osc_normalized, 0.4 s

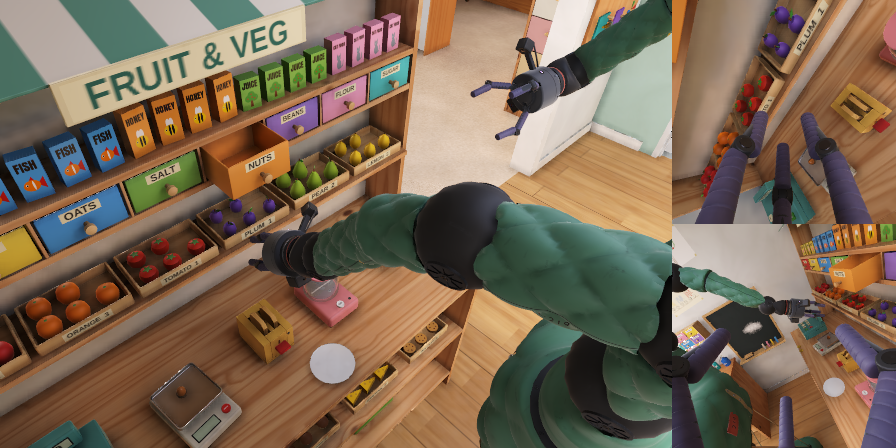R 466 -219 621, 17 98 -7, 98 -16 10, 102. L 644 238 405, 81 1 -58, -31 -84 -44, 38. Camera 45 586 1114, 54 -49 -68, -68 -74 0

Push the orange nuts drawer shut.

[0.000, 0.000, 0.000, 0.000, 0.000, 0.000, -1.00, 0.022, -0.296, 0.415, 0.037, -0.209, -0.025, 0.26]
